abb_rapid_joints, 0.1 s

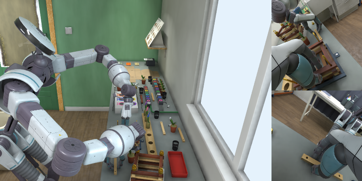R joints 100 50 -93 102 105 -100 -128, 560 -257 21, 1 0 -100, -100 -1 -1, 18, tips 21 38 154, 34 76 155, 9 76 154. L joints 120 46 -114 109 111 -38 -41, 616 63 76, -2 0 -100, -2 100 0, 14, tips 21 -39 153, 34 -73 155, 9 -74 155. Torso joints 446. Base. Camera 594 -1276 976, 6 90 -42, 100 -5 3
T_ROB_R: MoveAbsJ [100.3,50.2,-93.3,101.6,105.1,-99.7,-128.2], vmax, fine, tool0;
T_ROB_R: g_MoveTo 17.7;
T_ROB_R: Set_thumb [20.9,38.0,153.9];
T_ROB_R: Set_index [34.0,76.1,154.8];
T_ROB_R: Set_middle [9.1,75.9,154.4];
T_ROB_L: MoveAbsJ [120.1,46.1,-113.6,109.5,111.2,-38.2,-40.9], vmax, fine, tool0;
T_ROB_L: g_MoveTo 13.8;
T_ROB_L: Set_thumb [20.9,-39.2,153.3];
T_ROB_L: Set_index [33.5,-72.9,155.0];
T_ROB_L: Set_middle [9.3,-73.9,154.6];
Set_torso [445.8];
Set_base [0.0,0.0,0.0];

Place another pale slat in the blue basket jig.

T_ROB_R: MoveAbsJ [100.2,50.1,-93.3,101.4,105.3,-99.9,-128.3], vmax, fine, tool0;
T_ROB_R: g_MoveTo 0.0;
T_ROB_R: Set_thumb [20.9,45.0,152.9];
T_ROB_R: Set_index [34.0,70.1,154.8];
T_ROB_R: Set_middle [9.1,70.9,154.4];
T_ROB_L: MoveAbsJ [120.1,46.1,-113.6,109.4,111.3,-38.3,-40.9], vmax, fine, tool0;
T_ROB_L: g_MoveTo 14.2;
T_ROB_L: Set_thumb [20.9,-39.2,152.3];
T_ROB_L: Set_index [33.5,-73.9,155.0];
T_ROB_L: Set_middle [9.3,-74.9,154.6];
Set_base [-0.1,0.2,0.0];
